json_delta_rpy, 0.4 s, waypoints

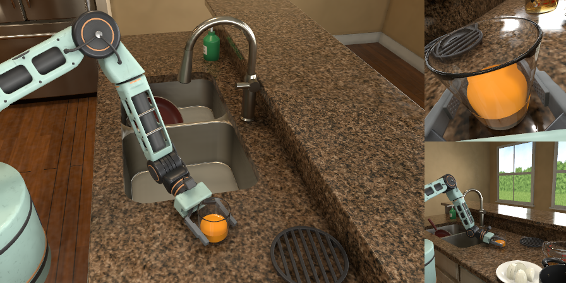R 354 -510 29, -28 -92 -26, -96 29 0, 80. Camera -175 -826 764, 67 43 -60, 54 -84 1

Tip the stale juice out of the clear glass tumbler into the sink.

{"arm": {"position": {"x": -2.8, "y": -8.9, "z": -0.9}, "rotation": {"roll": 0.0, "pitch": 0.0, "yaw": 0.1}}}
